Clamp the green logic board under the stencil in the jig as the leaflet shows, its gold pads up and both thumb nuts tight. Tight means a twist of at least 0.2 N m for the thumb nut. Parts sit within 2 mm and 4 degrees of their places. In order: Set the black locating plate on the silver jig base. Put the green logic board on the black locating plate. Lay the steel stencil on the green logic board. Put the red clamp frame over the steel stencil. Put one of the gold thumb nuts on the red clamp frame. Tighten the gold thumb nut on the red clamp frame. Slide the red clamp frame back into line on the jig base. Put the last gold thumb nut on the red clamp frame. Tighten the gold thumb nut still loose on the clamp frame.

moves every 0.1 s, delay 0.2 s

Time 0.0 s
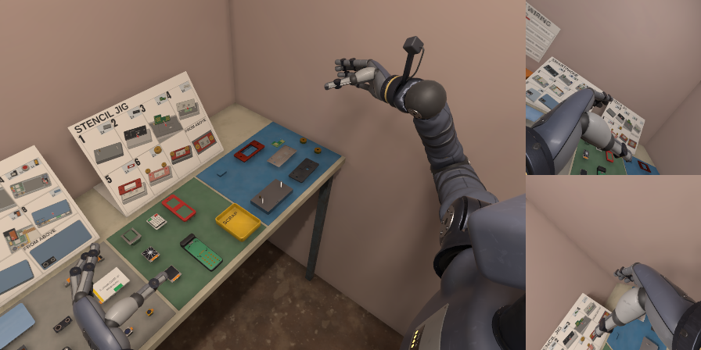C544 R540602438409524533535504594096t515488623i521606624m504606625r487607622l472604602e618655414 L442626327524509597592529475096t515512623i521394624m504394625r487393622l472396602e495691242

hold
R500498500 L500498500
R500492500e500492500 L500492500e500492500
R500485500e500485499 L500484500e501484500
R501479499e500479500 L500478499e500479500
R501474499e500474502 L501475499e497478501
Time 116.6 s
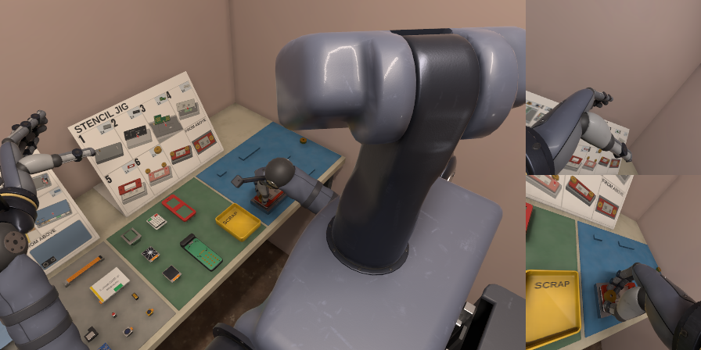C544 R498696426499600499477500597018t515530624i524563625m506563626r490541556l478542551e572675370 L408597375549509587582529450096t515512623i521394624m504394625r487393622l472396602e436662280

Rt502510498i500497499m500495498
Rt502511497i499495499m500494498
hold
hold
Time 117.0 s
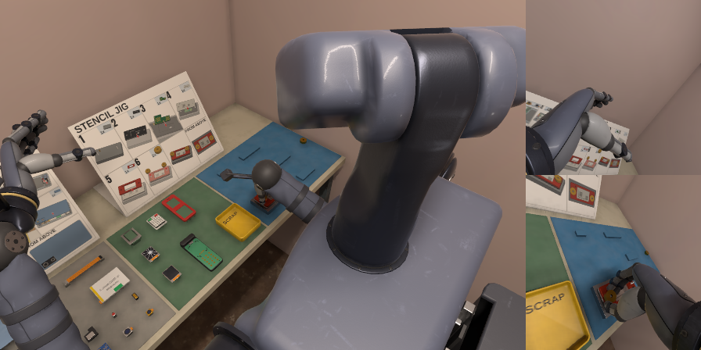C544 R497696426500600500506500600018t515530624i524563625m506563625r490543556l478542551e562677366 L409597375549509587582529450096t515512623i521394624m504394625r487393622l472396602e436662280

R500500500500498500500t501507499i499497499m500496499
R500500500500496500500t500501500i500499500m500499500
R500500500500490500500t500499500i500501500m500501500
R500500500500481500500t500498500i500503500m500503500
R500500500500468500500t500497500i500504500m500504500e537489517
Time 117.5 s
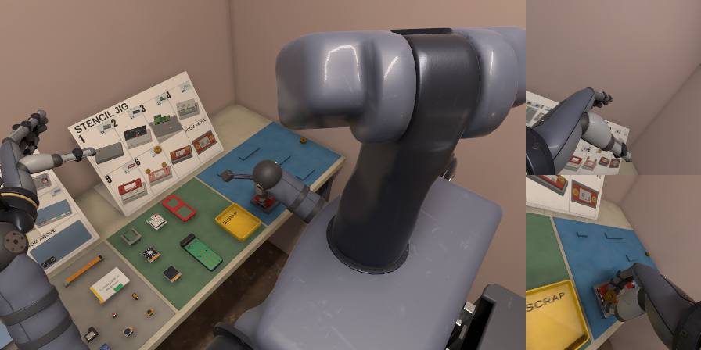C544 R497696426500600500503500600019t515529624i524563625m506563626r490543556l478542551e563677366 L409597375549509587582529450096t515512623i521394624m504394625r487393622l472396602e436662280

R501500500500458500500t500495500i500506500m500506500r500500501l500500501
R502500500500453501500t500495500r500498504l500499504
R501500500500452501500i500503500r500499503l500499503
R500500501500452501500r500498506l501498505
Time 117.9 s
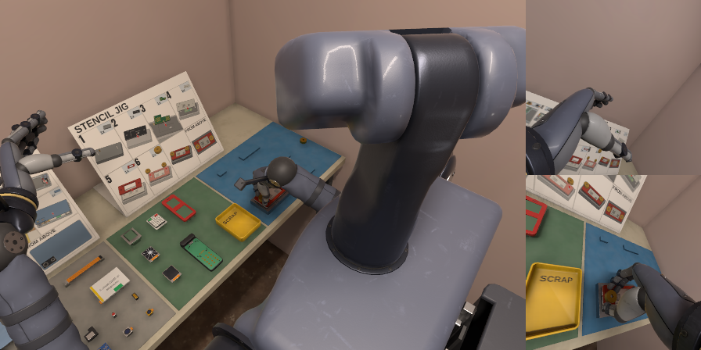C544 R497696426501600500459500591027t515526624i524568625m506568626r490543556l478542551e578672373 L408597375549509586582529450096t515512623i521394624m504394625r487393622l472396602e436662280

R500499501499451501500i500501500r500500504l500500503
R500499501499452500500r500500504l500500503
R501499501500452501500t500504500i500496500m501495500r500500504l501499503e503467537
R501500501499452501500t500505500i500495500m501494500
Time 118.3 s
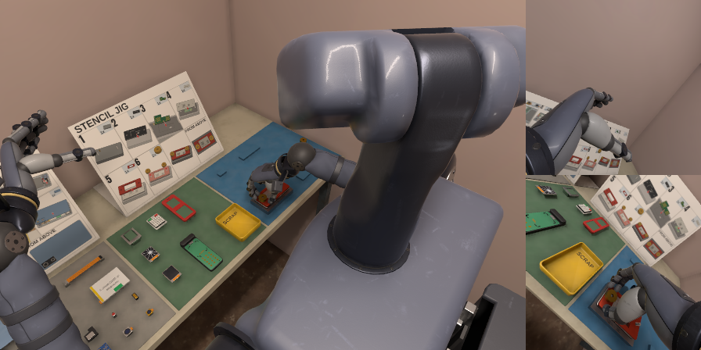C544 R498696426501600500408501539033t515523624i524571625m506571626r490541562l478540556e594656391 L409597375549509587582529450096t515512623i521394624m504394625r487393622l472396602e436662280

R500499501499455501500i500495500m500494499
R499499501499470501500t500504500i500495500
R499499501499488501500t500504500m500499500
R501499499500504500500t500504499i500498499m500497499r500500499
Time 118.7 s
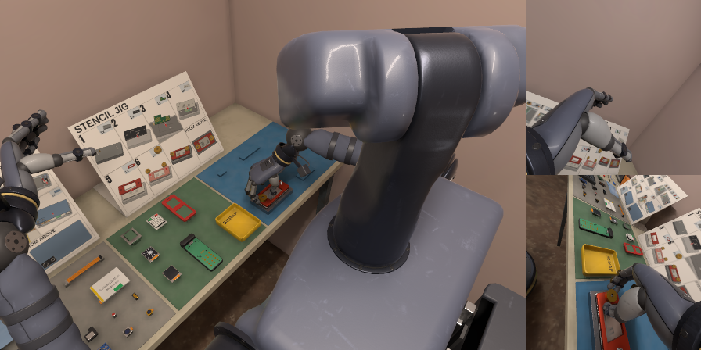C544 R498696426501600501403501477025t515526624i524567625m506566626r490541566l479539559e591646405 L409597375549509587582529450096t515512623i521394624m504394625r487393622l472396602e436662280

R501500499500517500500t501512497i499495498m500494498r500500497l500501498e510502492
R501500500500532500500t502517494i499492497m500491496l501500497
R500500499500544500500t502512496i499494498m500493497r500500497l501500497e517510478
R500500499500549500500t502512496i499493498r500500497l501501497e509522470
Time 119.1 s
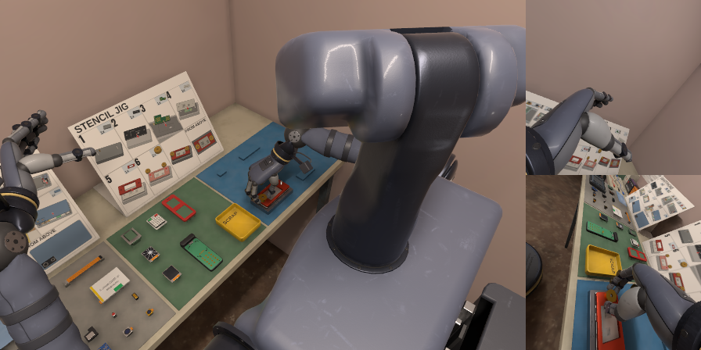C544 R498696427500600500405500470019t514530624i524564625m506564625r490541565l479539559e592646404 L409597375549509586582529450096t515512623i521394624m504394625r487393622l472396602e436662280

R499499499500550500500m499493497l501500498
R499499499500551500500t503515496i499491498m499491497r500500497l500500498e482541458
R499499499501552500500l500500498
R499499500501552499500r500501497l500500498
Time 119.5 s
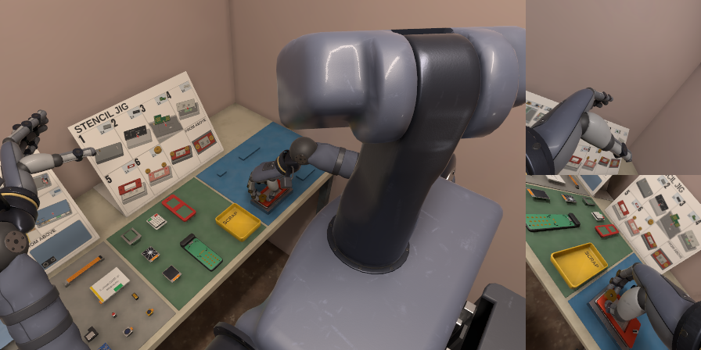C544 R498696426500600499408500539018t514531623i524564625m506563624r490541561l479540555e595654393 L409597375549509586582529450096t515512623i521394624m504394625r487393622l472396602e436662280

R499499500500552499500t503514496i498493498m500493498r500501497l500501498
R499499500500550499500t502512496i498494498m500495498
R499499500501545499500t502509498i499496499m500496499
R499499499501527499500t500504499i500498499m500499499r500500501
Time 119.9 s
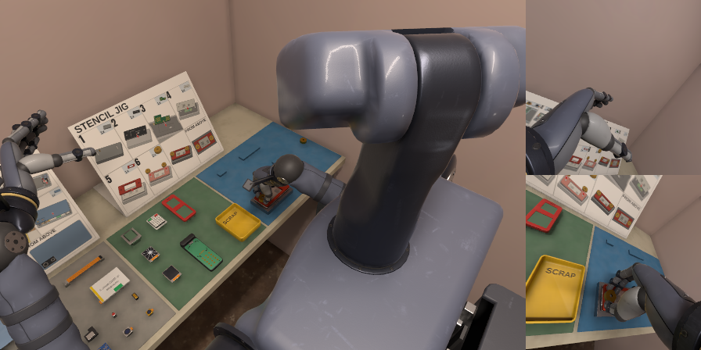C544 R498696426500600499463501593017t515530624i524563625m506561625r490541558l479540553e578672374 L409597375549509587582529450096t515512623i521394624m504394625r487393622l472396602e436662280

R499499500500507500500t499500500i501501500m500501500l500499501
R499500500500492500500t500498500i500502500m500502500
R500500500500482500500t501497500i500503500m500503500
R500500500500470499500t501497500i500504500m500504500
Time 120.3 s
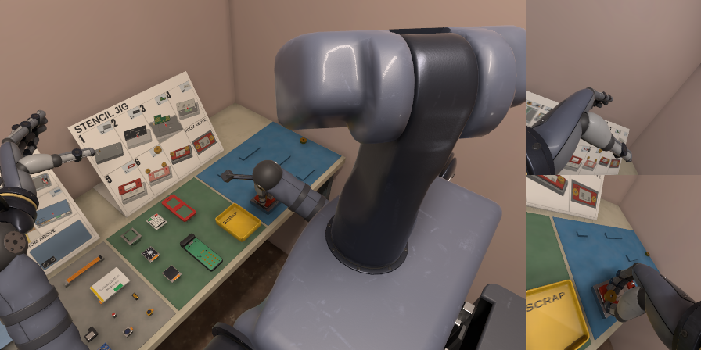C544 R497696426500600500504500600020t514529624i524564625m506563625r490541558l478540552e565676368 L408597375549509587582529450096t515512623i521394624m504394625r487393622l472396602e436662280

R500500500500458500500t501495500i500505500m500506500r500500502l501500502e547481525
R501500500500453500500i500504500m500505500r500500504
R502499500500452501500i500503500l500501504
R501499500499452501500m500502500r500500503l500500503
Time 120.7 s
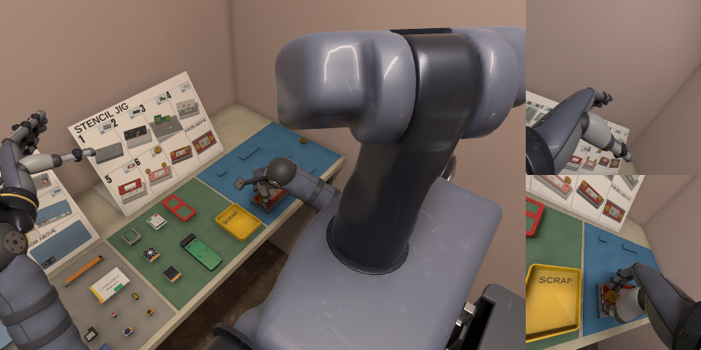C544 R497696426501600500460500592028t515525624i524568625m506567625r490541559l478539553e579671375 L408597375549509587582529450096t515512623i521394624m504394625r487393622l472396602e436662280

R500499500499452501500l500500503
R500500501500452501500r500500502
R500500502500452501500t500503500i500498500m501497500r500499503l500499502e504465537
R501499502499452500500t500504500i500496500m501495500
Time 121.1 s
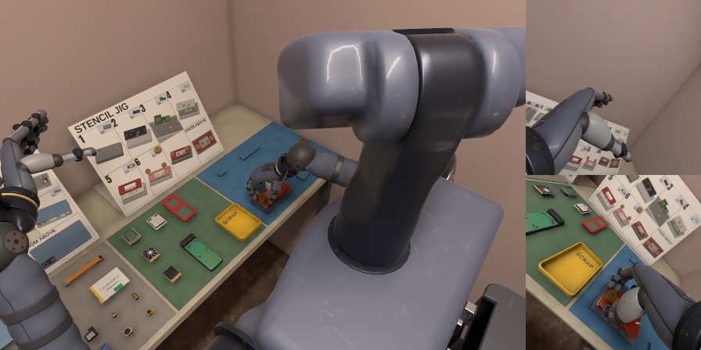C544 R498696426501600500409501541034t515523624i524571625m506571625r490541563l478540557e595655392 L409597375549509587582529450096t515512623i521394624m504394625r487393622l472396602e436662280

R500499501499454500500e480490522
R499499501499468501500t500503500i500496500m500495500
R499499500499485501500t500503500i500496500
R501499499500502500500i500496500
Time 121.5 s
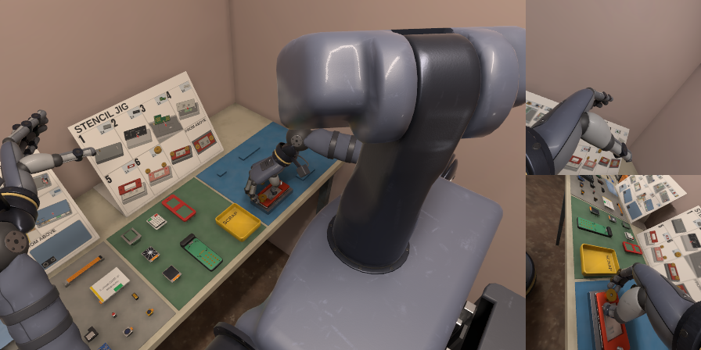C544 R498696427501600501404501470027t515526624i524568625m507567625r490540566l478539559e592644406 L409597375549509587582529450096t515512623i521394624m504394625r487393622l472396602e436662280

R501500499500516500500t500503500m500499500
R501500499500531500500t500506499i499498500m499496499r500500499
R500500499500543500500t501514496i498494498m499492497r500500497l501501498e515518473
R500500500500548500500t502518494i498491497m499490496l501501497e507533462
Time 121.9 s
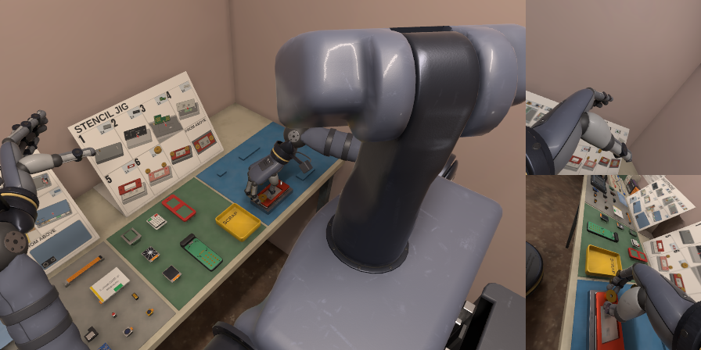C544 R497696427500600500405500469021t515528624i524564625m507565625r490540566l478539559e592644406 L409597375549509587582529450096t515512623i521394624m504394625r487393622l472396602e436662279

R500500500500550500500t503515495i499492497m500492497r500500497
R499500500501551500500t503514496i499491497m500491497r500500497l501500498e483540457
R499499500501552500500t503513496m500492497r500500497l501500498
R499499500500552500500i499492498m500493498r500500497l500500498
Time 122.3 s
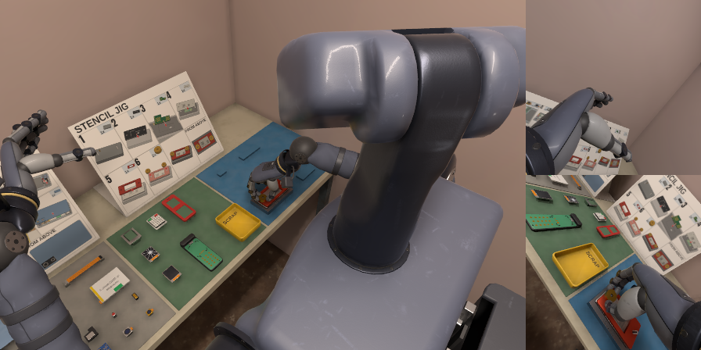C544 R498696426500600499404501529017t514531623i524564625m506563625r490540563l479539557e595655392 L409597375549509586582529450096t515512623i521394624m504394625r487393622l472396602e436662280

R499500500500551499500t502512497m500494498r500500497l500500498
R499500500500549499500t503511497i498494498l500500498
R499499500500546499500t503510498i498495499m500495499r500501498l500501498
R498499499500531499500t504509498i499496499m500496498l500501498
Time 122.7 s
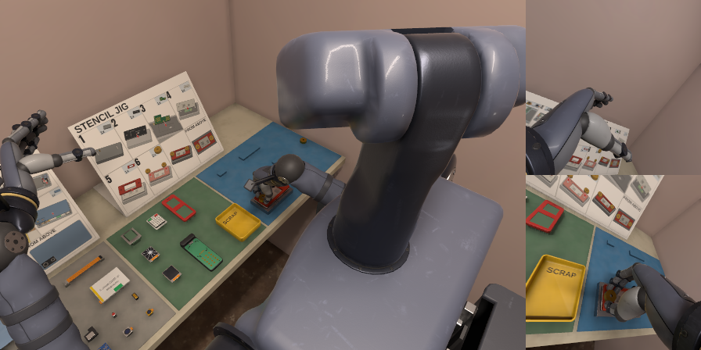C544 R498696426499600500461500592017t514530624i524563625m506562625r490540559l479540554e579672374 L409597375549509587582529450096t515512623i521394624m504394625r487393622l472396602e436662280

Rt505508498i499497499
R499500499500502499500t506507498m500497498r499501499l500501499
Rt507506499i499498500
Rt506505499m499497499
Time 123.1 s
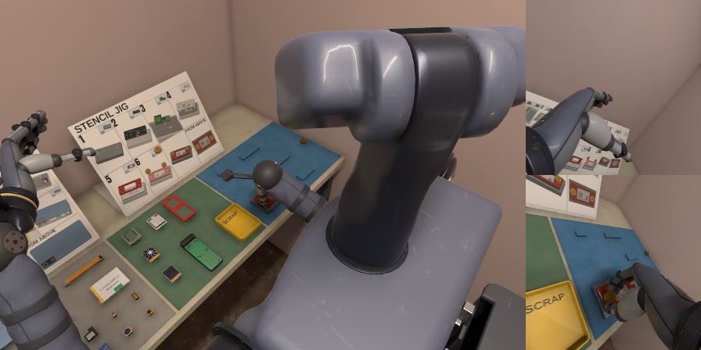C544 R498696426499600500506500600018t512529624i524563625m507563625r491541557l479540552e564677366 L408597375549509587582529450096t515512623i521394624m504394625r487393622l472396602e436662280

R499500500500499499500t502502500i500499500m500499500
R499501500500497500500t497500500i500500499m501500500r501499501l500499500
R500501500500490500500t496498500i500502500m500502500
R501500500500483500500t497497500i500503500m500503500
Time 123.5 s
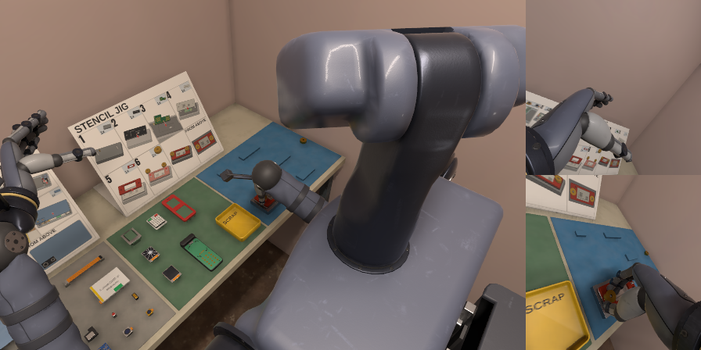C544 R497696426500600500506500600020t516529624i523563625m506563625r490541557l478541551e563677367 L409597375549509587582529450096t515512623i521394624m504394625r487393622l472396602e436662280

R501500500500471500500t499496500i500504500m500504500e534490516
R500500500500458500500t501496500i500505500m500506500r500500502l501499502
R501500500500452500500t502497500i500504500r499501504l501499505
R501499500499451501500t502498500i500503500r499500504l500500504
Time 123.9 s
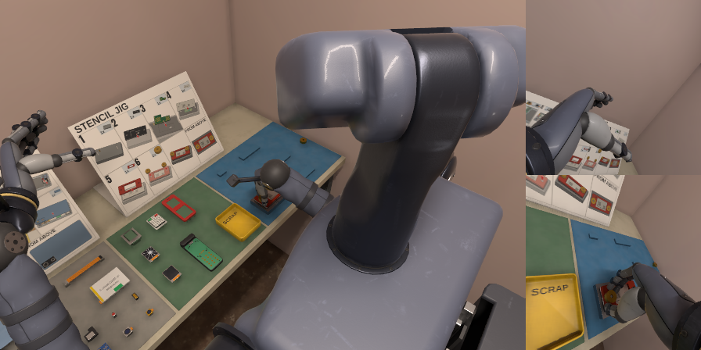C544 R497696426500600500478500598026t512526624i523566625m507567625r491540558l478540551e572674371 L408597375549509587582529450096t515512623i521394624m504394625r487393622l472396602e436662280

R500499500499450501500l500500503
R500500500500450501500r500500502l500500502
R500500501500450501500r500500502e517457543
R500499501499451500500r500500502l500500502e502466538
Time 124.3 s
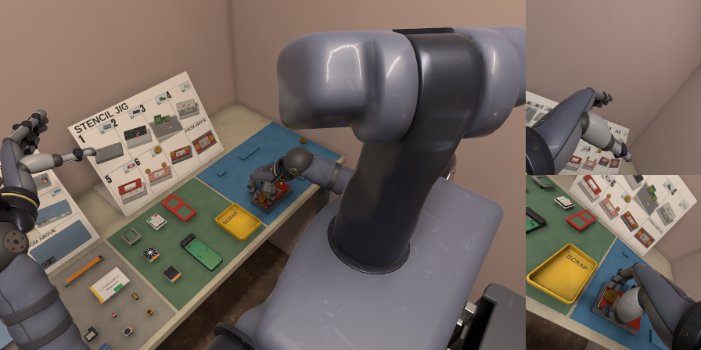C544 R498696426501600500424501564033t514523624i523570625m507571625r490541562l478540556e592661386 L409597375549509587582529450096t515512623i521394624m504394625r487393622l472396602e436662280

R501499501499451500500t501500500r500500502
R500499501499450501500r500500502l500500502e478490525
R500499501499450501500l501500501
R499500500499450501500t500501500i500499500m500499500l501500501
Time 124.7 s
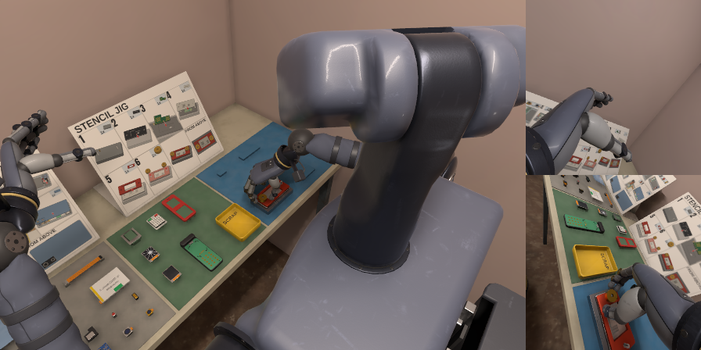C544 R498696426501600501401501484034t515522624i523571625m507571625r490541564l478539558e594646403 L409597375549509587582529450096t515512623i521394624m504394625r487393622l472396602e436662280

R499500501499450500500t500504499m500498499
R499499500500451500500t500501500m500499500
R499499500500465500500t500503500m500498500
R500500500500483499500t500506499i500498499m500497499r500500498l500500498
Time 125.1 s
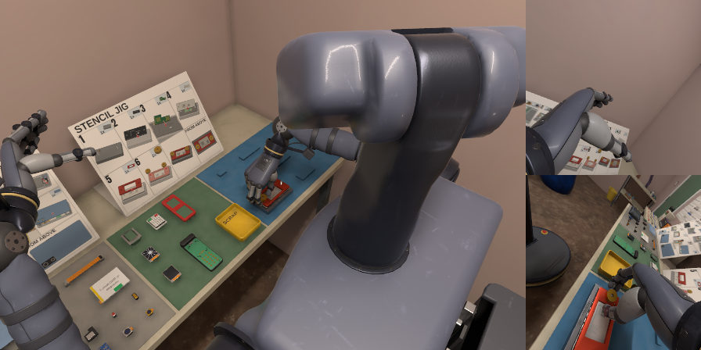C544 R498696427500600500439500420032t515524624i523570625m507570625r490541566l479539559e578645412 L409597375549509587582529450096t515512623i521394624m504394625r487393622l472396602e436662280

R501501500500494499500t500499500i500500501m499500500r500500501l500499500
Rm500501500l500500501
R500500500i500501501m500502501r500500501l500500501
Rt500501501i500496500m500498501
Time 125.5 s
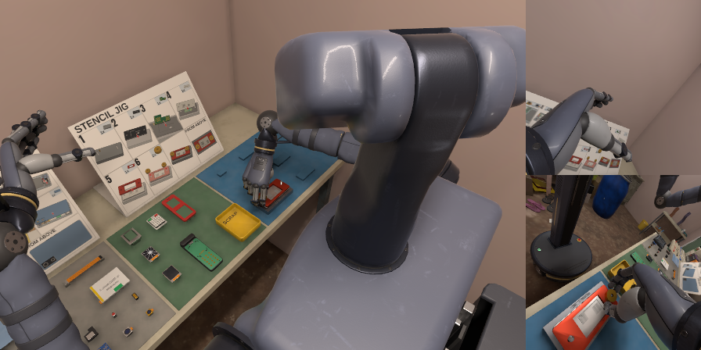C544 R498696427500600500469500405026t515528624i523569625m506568624r490541565l479539558e570645414 L409597375549509587582529450096t515512623i521394624m504394625r487393622l472396602e436662280

Rt500504500i500493499m500496500
Rt500505500i500493500m500495500
Rt500505500i500494500m500494500
Rt500504500i500500499m500495500
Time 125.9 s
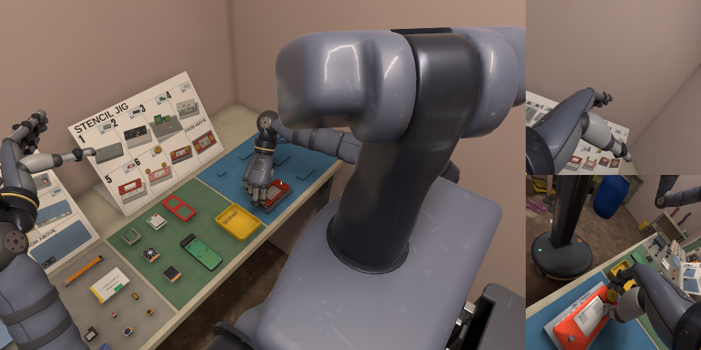C544 R498696427500600500469500405026t515526624i524566626m506567626r490541566l478539560e570645414 L409597375549509587582529450096t515512623i521394624m504394625r487393622l472396602e436662280

Rt500504500i500500499m500500499
Rt500506498i499493498m500496498
Rt501515495i498488497m500491496r500500497l501500497
R500500500500501500500t502522491i498483495m499486494
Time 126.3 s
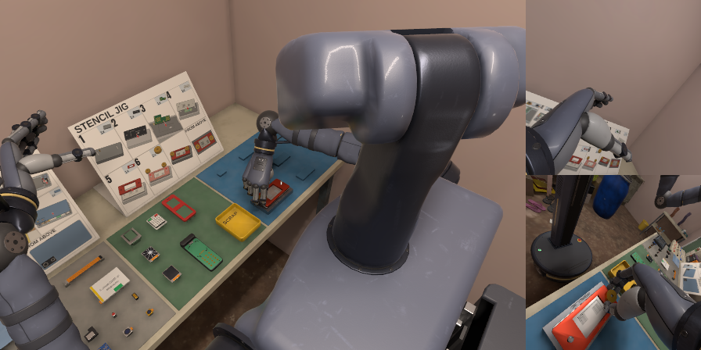C544 R497696427500600500469500405020t515530625i524565625m506565626r490541566l478539560e570645414 L409597375549509587582529450096t515512623i521394624m504394625r487393622l472396602e436662280

R500500500500507500500t502522492m499488495r500500497
R500500500500516500500t502517495i498489497m500491497r500500497l501500497
R501500500500524500500t502515495i498491497m500493497
R500500500500529500500t504517494i497490497m500492497r500500497
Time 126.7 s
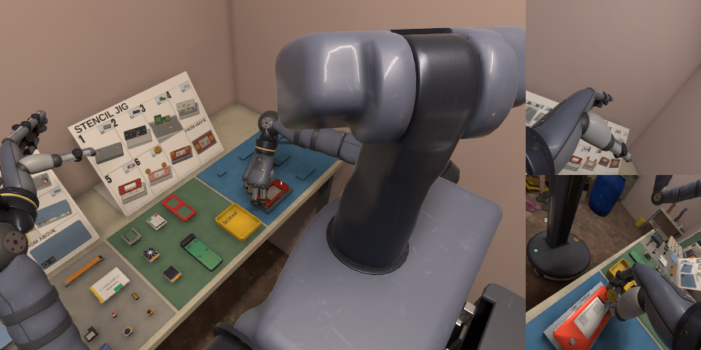C544 R497696427500600500462500408016t514531624i525562625m506562625r490540563l479539557e571645414 L409597375549509587582529450096t515512623i521394624m504394625r487393622l472396602e436662280

R500500500500532500500t506520493i497488496m500490496r500500497l500500498
R500500501500533500500t507522492i497487496m500489495l500500498
R501500500500531500500t508522492r500501497l500501498
R501499500501529501500t509522492
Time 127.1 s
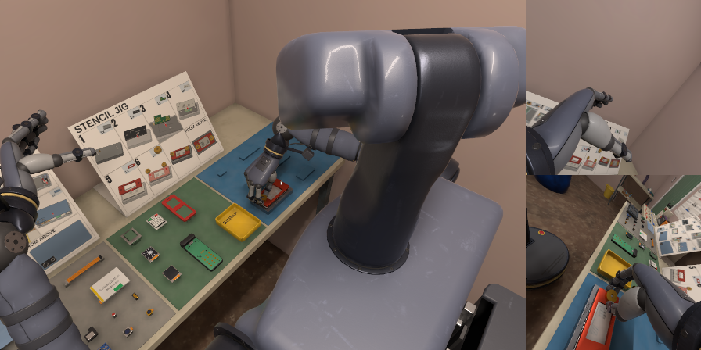C544 R498696427500600500425500434016t511531623i524562625m507563625r490540559l479539554e581645410 L409597375549509586582529450096t515512623i521394624m504394625r487393622l472396602e436662280

R500499500501519501500t511522492l500501499
R500500500500507500500
Rt511522492r499501499l500501499
hold
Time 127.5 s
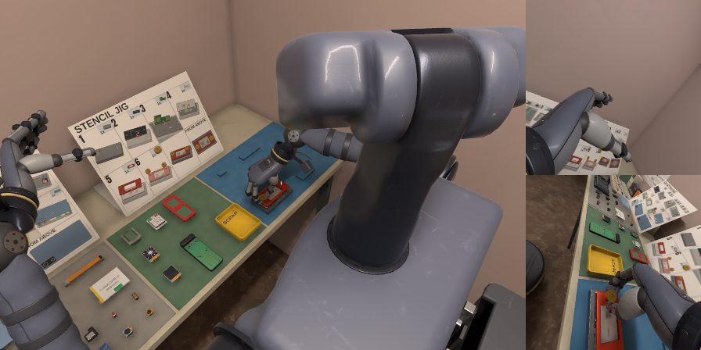C544 R498696427499600500407500463016t511532623i525562626m507563625r490541557l479540552e590644406 L409597375549509587582529450096t515512623i521394624m504394625r487393622l472396602e436662280

hold
hold
Rt511522492i497486495r500501499l500501500
R501499499
hold
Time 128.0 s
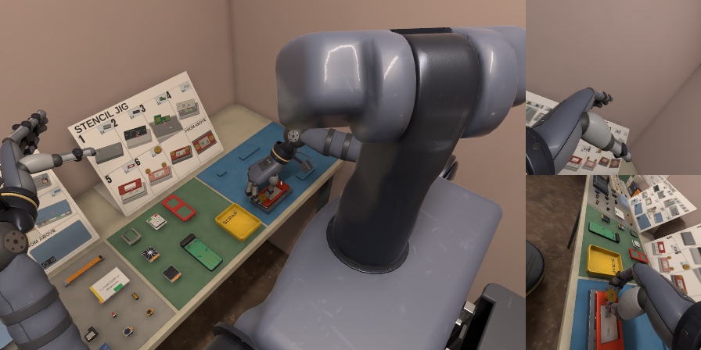C544 R497696427500600500407500463016t512531624i525562626m507563625r490542556l478541551e590644406 L409597375549509587582529450096t515512623i521394624m504394625r487393622l472396602e436662280

R502500499
Rt512523492
hold
R501500499500508500500t512529487i496482493m499486494
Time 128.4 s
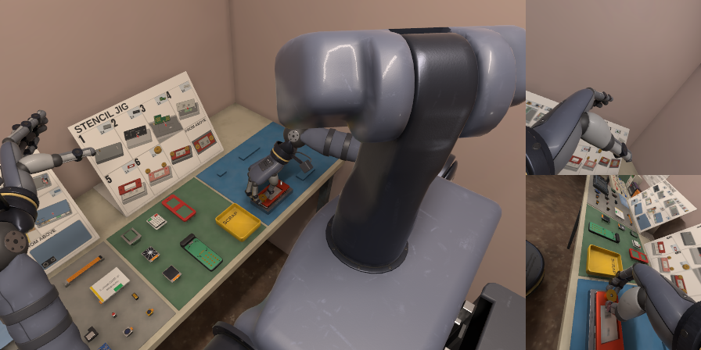C544 R497696427500600500407500463016t513531624i525562626m507562625r490543556l478542551e591644406 L408597375549509587582529450096t515512623i521394624m504394625r487393622l472396602e436662280

R502500498500527499500t512531486i496481492e515501489
R502499498500535500500i496480492
R501499498500523501500t512531486m498486493
hold
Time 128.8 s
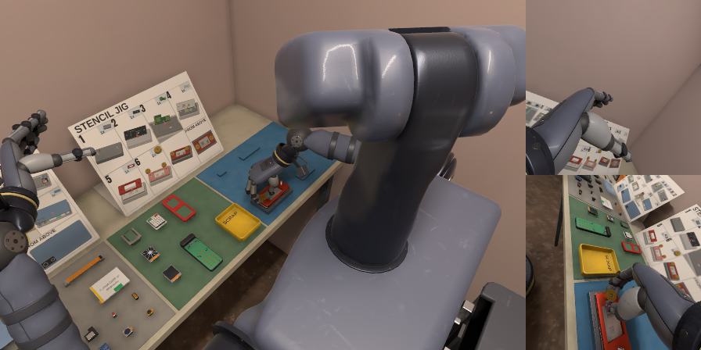C544 R498696427500600500401500487016t514532624i525563626m507562625r490543556l478542551e593645404 L408597375549509586582529450096t515512623i521394624m504394625r487393622l472396602e436662280

hold
hold
R501500497500520499500m501488495e504510487
R501500497500538499500
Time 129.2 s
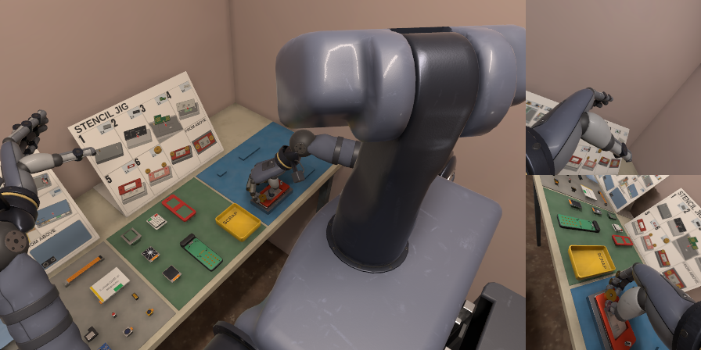C544 R498696427499600500400499500015t514532624i525563626m505561624r490543556l478542551e596645402 L409597375549509586582529450096t515512623i521394624m504394625r487393622l472396602e436662280

R501499497500529500500i495478491m501492497
R500499497500512500500
Rt516530486i494479491m500488495
hold
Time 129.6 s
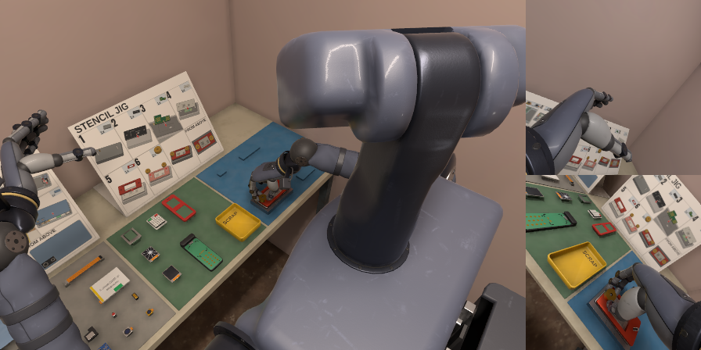C544 R498696427500600500407500536014t510533623i526563626m506561624r490543556l478542551e597651395 L409597375549509586582529450096t515512623i521394624m504394625r487393622l472396602e436662280

R500499499501503500500
R500499499501515500500t519530486
R500499498500527500500
R500499499500522499500
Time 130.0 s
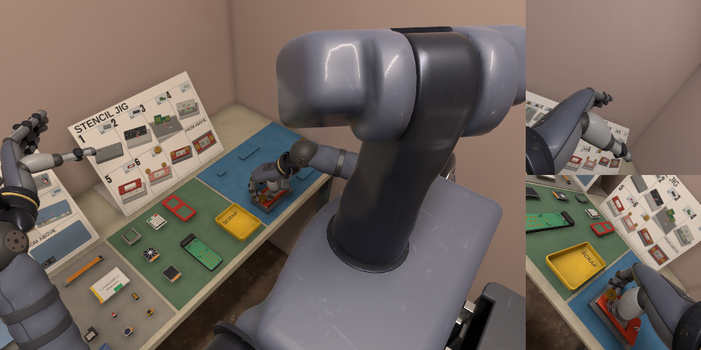C544 R498696427500600500408500540014t510533623i525563626m505561624r490543556l478542551e597652394 L409597375549509587582529450096t515512623i521394624m504394625r487393622l472396602e436662280

R501499501501509499500t505527488i496478491m500484493
Rt490511496i499487496m500489495
Ri499488496
Rt490511495i498488495m500493497
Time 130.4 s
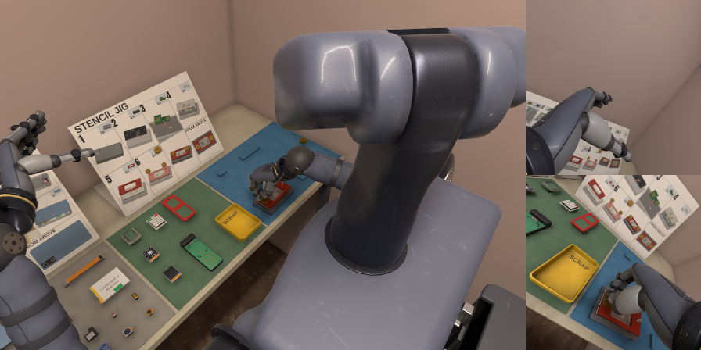C544 R497696426500600500420500561000t530551616i522554623m505552621r490543556l478542551e593659388 L408597375549509587582529450096t515512623i521394624m504394625r487393622l472396602e436662280

R500499499500500500500t490510496i499487495m499493498
hold
Rt490511495
Rt490513495i497486495m500493497
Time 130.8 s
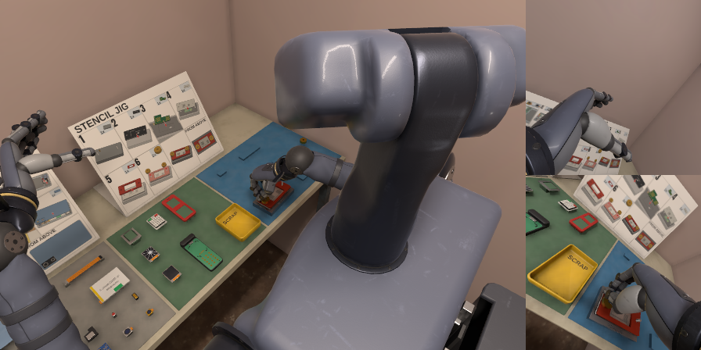C544 R497696427499600500421499561000t530550618i523554624m505550621r490543556l478542551e593659388 L408597375549509587582529450096t515512623i521394624m504394625r487393622l472396602e436662280

Rt492512495
Rt491507497i498490496m500498498r500500501l501499501
Rt489490502i500504499m501510501r500499504l501498503
Rt487474505i501516501m501518503r500498508l500499505
Rt487470505i500515501m501521504r500499505l501498507
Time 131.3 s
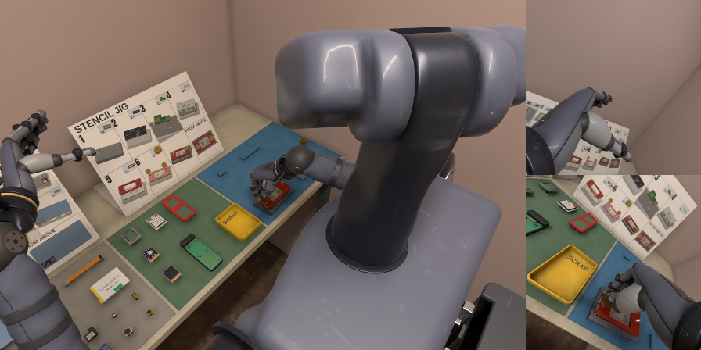C544 R497695427499600500421499561000t530550619i523554625m505549622r490543556l478542551e593659388 L408597375549509587582529450096t515512623i521394624m504394625r487393622l472396602e436662280

Rt489469505i500514501m501514502l500499505
Rt487473504r500500502l501499503
Rt486476503
Rt484479502r500500502
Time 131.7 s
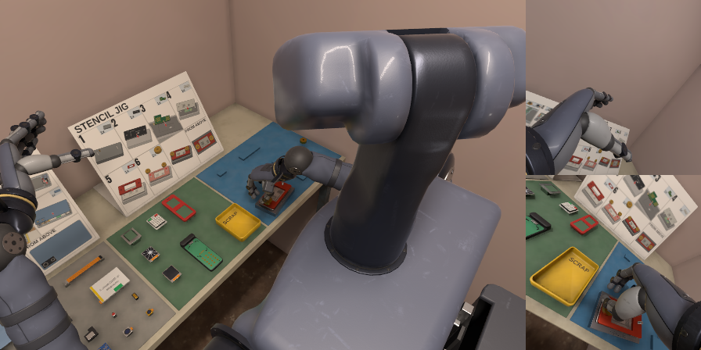C544 R496695426499600500421499561022t525533621i524570626m506570625r490541563l479539558e593659388 L408597375549509587582529450096t515512623i521394624m504394625r487393622l472396602e436662280

Rt482482501i500499499r500500502
Rt481485499
Rt480487499
Rt480489498
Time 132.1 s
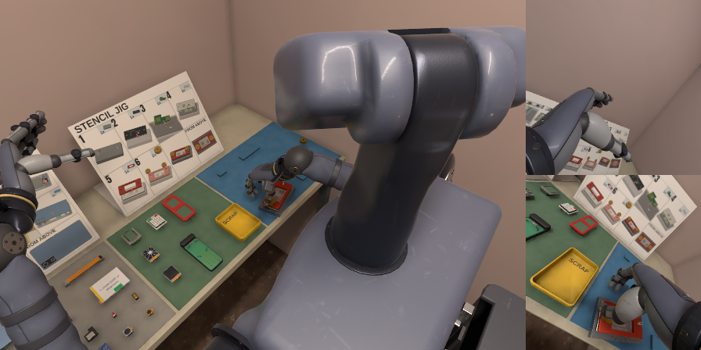C544 R496695426499600500421499562037t522520624i523573626m506572625r490541565l479539559e592659388 L408597375549509587582529450096t515512623i521394624m504394625r487393622l472396602e436662280

Rt480492498
Rt480494498
Rt481496498
Rt482498498
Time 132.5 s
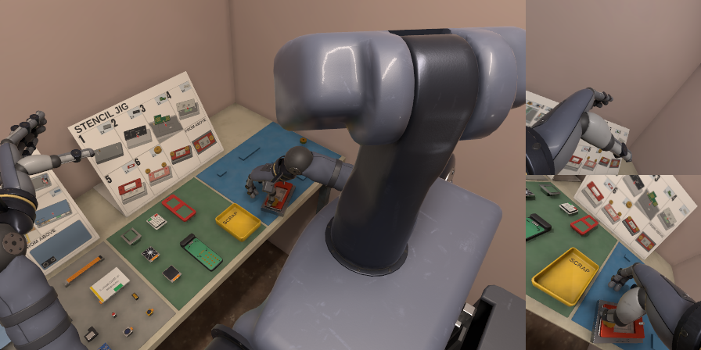C544 R496695425499600500421499562042t517515625i523572625m506572625r490541566l479539559e592660387 L408597375549509587582529450096t515512623i521394624m504394625r487393622l472396602e436662280

Rt483501498
Rt494504499m500499500
Rt499506499
Rt499507499
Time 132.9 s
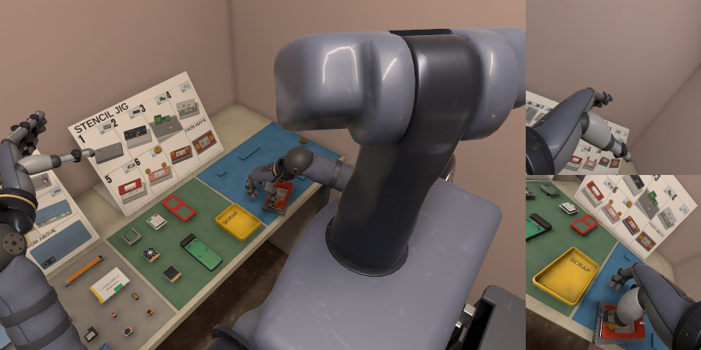C544 R496695425499600500422499562043t515514625i523572625m506572625r490541566l479539559e592660387 L408597375549508587582529450096t515512623i521394624m504394625r487393622l472396602e436662280

Rt498506500
Rt496502500i500501500
Rt496505500i500498500m500497500 L500500500
Rt497512498i500494500m500494499r500500497l500500498
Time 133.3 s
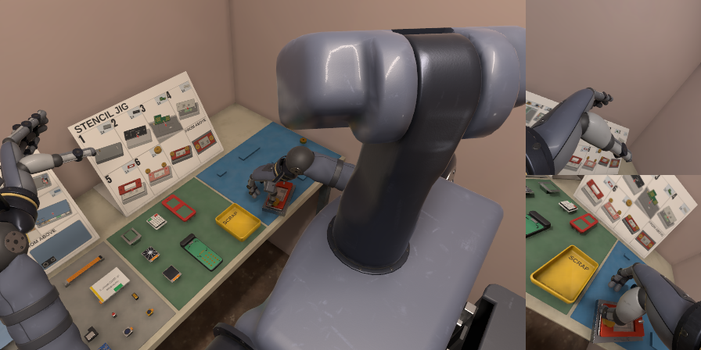C544 R497695426499600500421499562038t519519624i523572625m506571625r490541566l479539559e593659387 L409597375549509586582529450096t515512623i521394624m504394625r487393622l472396602e436662280

R501501502t497518496i499491498m500492497 L500500500
R502501501t496499500i500502500m500503500r500499501l500500501
R504502500500499499500r500500502 L500500501
R505502499m500506502r500500502
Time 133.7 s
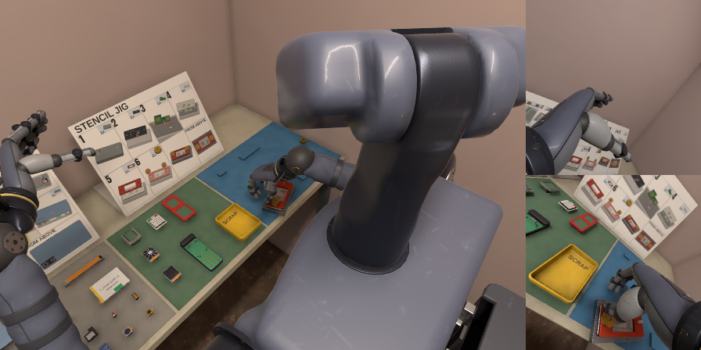C544 R498696426499600500421499561018t516532622i523565624m506565623r490541563l479539558e593659387 L409597375549509586582529450096t515512623i521394624m504394625r487393622l472396602e436662280

R505503498t498492502r500500501
R506503498500500499500t498490502
R507504498t497488502
R508504498t497485502
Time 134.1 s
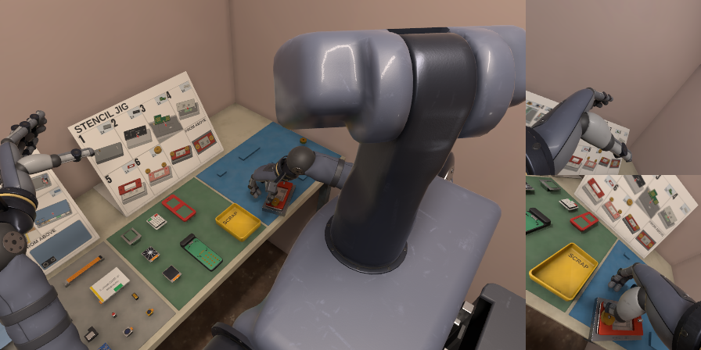C544 R498696426500600501421500561026t517531623i524571625m506571625r490540566l479539560e594658387 L408597375549509587582529450096t515512623i521394624m504394625r487393622l472396602e436662280

R508505497t495482502
R508506497500499498500t494479502
R507506498499497498500t493477502
R507506498499493499500t492474502 L503499500
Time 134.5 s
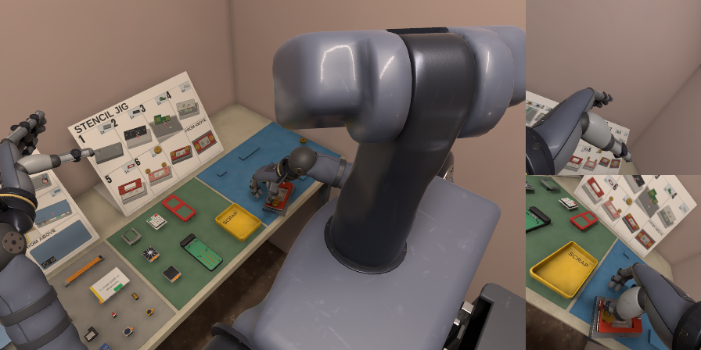C544 R499696426500600501421499561023t519534622i524571625m506571625r490540566l479539560e595658387 L408597375549509587582529450096t515512623i521394624m504394625r487393622l472396602e436662280

R506505499500487500500t492475501
R506505500500478499500t491478501
R506505501500466499500t490480500
R506505503500458500500t488482500e507462534
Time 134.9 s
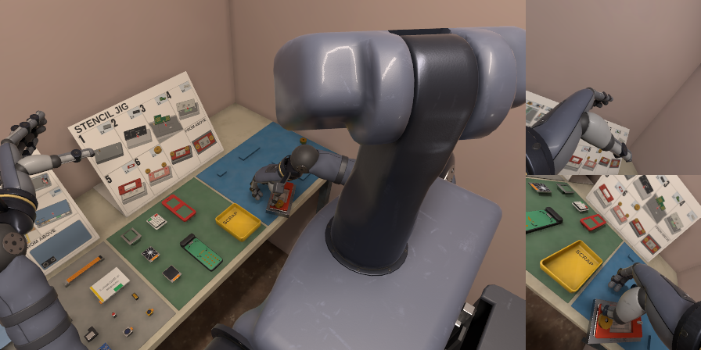C544 R500696425501600500415500552033t519524624i524571625m506571625r490540566l479539560e597655390 L408597375549509587582529450096t515512623i521394624m504394625r487393622l472396602e436662279

R506504505500455500500t487486499e498471530
R504504503500455501500t492491499e488484523
R501502501500455502500t500506500e480497517
R498499500500455501500t506514501 L498500498
